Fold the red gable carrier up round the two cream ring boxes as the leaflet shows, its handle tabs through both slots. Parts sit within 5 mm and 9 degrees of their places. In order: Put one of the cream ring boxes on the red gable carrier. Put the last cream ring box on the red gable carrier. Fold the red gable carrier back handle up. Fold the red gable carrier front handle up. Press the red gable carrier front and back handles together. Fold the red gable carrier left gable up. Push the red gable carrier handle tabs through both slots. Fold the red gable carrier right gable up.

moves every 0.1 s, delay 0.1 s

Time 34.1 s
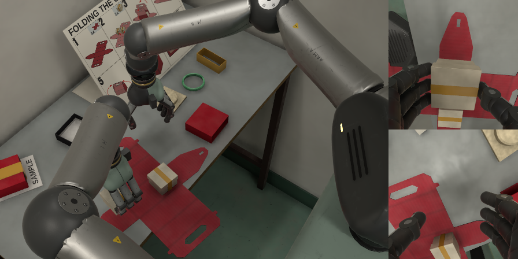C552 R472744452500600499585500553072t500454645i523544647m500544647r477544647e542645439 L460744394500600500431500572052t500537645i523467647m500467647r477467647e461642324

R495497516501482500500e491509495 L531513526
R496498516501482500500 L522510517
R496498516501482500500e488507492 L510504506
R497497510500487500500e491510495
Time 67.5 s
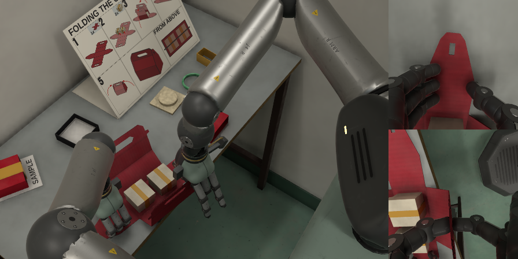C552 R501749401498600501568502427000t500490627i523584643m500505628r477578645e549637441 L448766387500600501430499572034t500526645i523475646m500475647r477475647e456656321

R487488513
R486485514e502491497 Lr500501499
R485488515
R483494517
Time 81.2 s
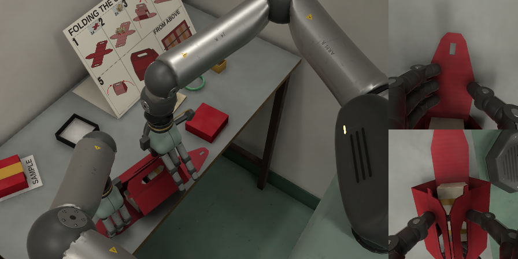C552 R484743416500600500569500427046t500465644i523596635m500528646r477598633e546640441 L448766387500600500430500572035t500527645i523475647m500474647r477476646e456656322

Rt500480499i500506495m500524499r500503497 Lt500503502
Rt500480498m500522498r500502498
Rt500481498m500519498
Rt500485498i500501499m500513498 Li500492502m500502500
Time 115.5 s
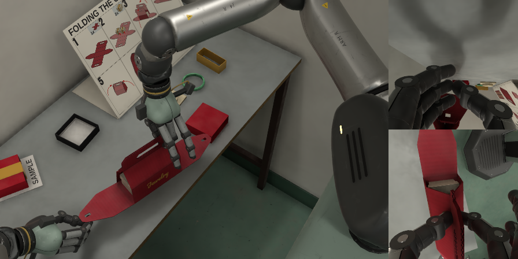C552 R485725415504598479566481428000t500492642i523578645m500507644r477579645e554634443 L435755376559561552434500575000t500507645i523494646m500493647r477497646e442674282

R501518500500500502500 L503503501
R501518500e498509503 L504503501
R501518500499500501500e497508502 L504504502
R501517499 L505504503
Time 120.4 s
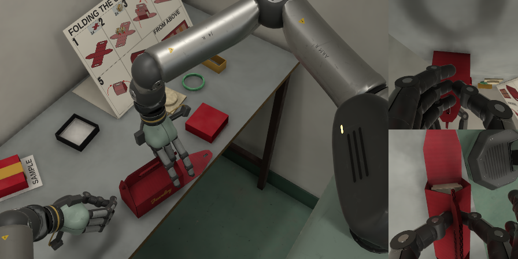C552 R484743416512598486565482426000t500492642i523578645m500507645r477579645e544642440 L448752387559561553434500575000t500507645i523494646m500493647r477498646e442675284

R502479499498504503500 L478499480
R503471498498508503500 L485499481
R505471496498512502500 L492499483500498501500
R506473495498516502500 L496500485500496501500
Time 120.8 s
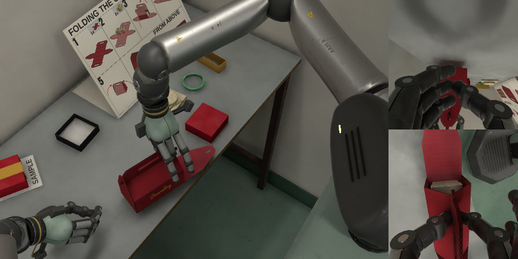C552 R485734415506598483559483421000t500492642i523578645m500507645r477579645e551638443 L439752379559561553433500574000t500507645i523494646m500493647r477498646e442673279

R505475494499518503500 L499500486500495500500
R505475494499519503500e517493506 L501500487500495500500
R505476494499518501500e513492503 L502500488500495500500
R504477493499518501500e509494501 L503500488500495500500
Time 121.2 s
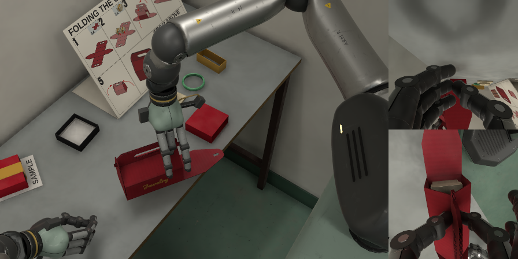C552 R486723413498598481536483408000t500492642i523578645m500507645r477579645e559635446 L439753373554562557428499569000t500507645i523494646m500493647r477498646e442674270

R503482493499518500500 L504500487500495500500
R503487493500518500500 L505500488500495500500
R502493493500518500500 L505500488500495500500
R502498493499518500500 L505500488500495500500
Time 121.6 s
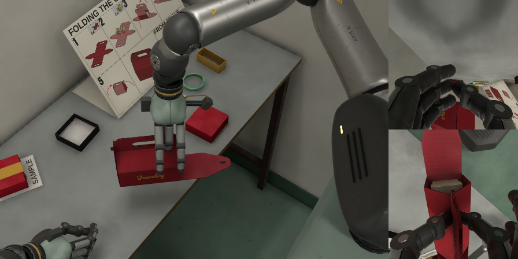C552 R487716410493598483509483402000t500492642i523578645m500507645r477579645e563634447 L440753368550562561423500563000t500507645i523494646m500493647r477498646e443675260

R501499493499518500500 L504500488500495500500
R501499493500518500500 L505500489500495500500
R501499493500518501500 L505499488500495500500
R501500492500518501500 L505500488500495500500
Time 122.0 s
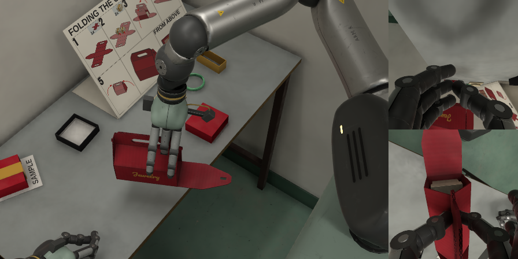C552 R487716407488598485482483403000t500492642i523578645m500507645r477579645e563636448 L441753363545562565418500557000t500507645i523494646m500493647r477498646e445676252

R500499493500518500500e496499498 L505500488500495500500
R499499493500518500500e495498497 L505499489500495500500
R498499493499518501500e495500498
R499500493499518500500 L501499498
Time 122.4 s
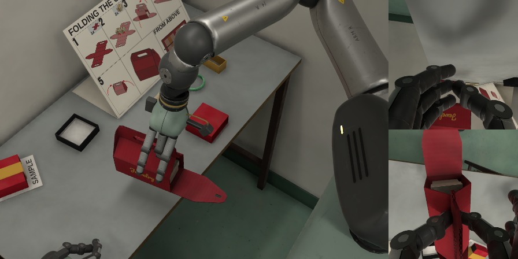C552 R486716404484598489456483412000t500492642i523578645m500507645r477579645e562635447 L443753358540562568414500551000t500507645i523494646m500493647r477498646e447676245

R498500494500518500500
R497499495500518501500e492494493
R497499494500518501500e494488491
R498498494500518500500e491491491
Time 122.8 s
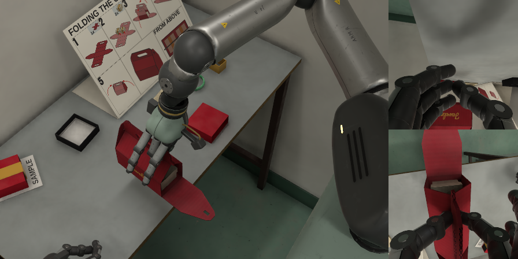C552 R484717401481598494434483427000t500492642i523578645m500507645r477579645e559633445 L442753358540562568414500551000t500507645i523494646m500493647r477498646e447677245

R497499495500518500500e489497493
R496499496500519501500e489499494
R496500496499519501500e489499493
R496499496499518500500e489494490
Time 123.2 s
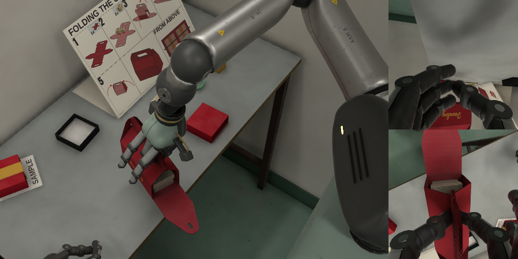C552 R482717399480598499416482449000t500492642i523578645m500507645r477579645e555631442 L443753358540562568414500551000t500507645i523494646m500493647r477498646e447676245

R496499497500518500500e489489487
R495499497500518500500e488492488
R495499497500518501500e488497490
R495499498500518501500m500470481e488499491
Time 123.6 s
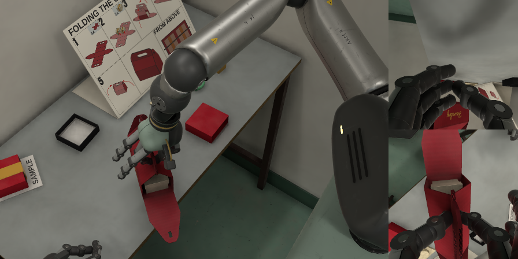C552 R480717398481598504405483474000t500492642i523578645m500507645r477579645e550628437 L443753358540562568414500551000t500507645i523494646m500493647r477498646e447676245

R495499499500518500500e488494488
R495499499500518500500e489490486 L502499500
R495499499500518500500e489494487
R495499500500517500500e489499490
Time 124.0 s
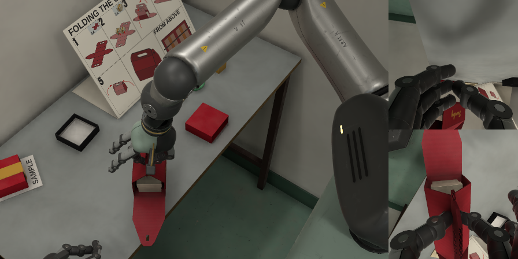C552 R477717398483598510402483501000t500492642i523578645m500507645r477579645e546625432 L443753358540562568414500551000t500507645i523494646m500493647r477498646e447676245

R495499501500518501500e489500490
R495499501500518501500e489496488
R495499501500518500500e490493485
R495499501500517500500e490496487
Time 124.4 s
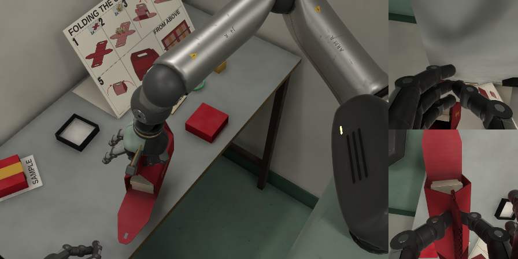C552 R474717398486598514406482528000t500492642i523578645m500507645r477579645e542623427 L443753358540562568414500551000t500507645i523494646m500493647r477498646e447676245

R496499502500514500500e492500492
R498499502500510500500
R500499501500505500500
R501499501500502501500
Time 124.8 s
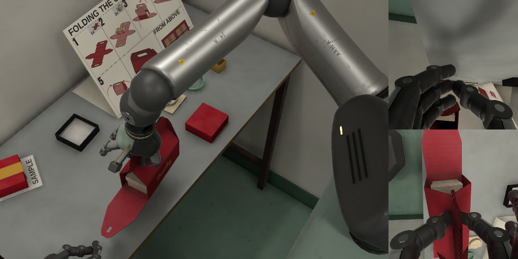C552 R472717398489598516413483545000t500492642i523578645m500507645r477579645e539623425 L443753358540562568414500551000t500507645i523494646m500493647r477498646e447676245

hold
R502499500
L502499502
L508498511
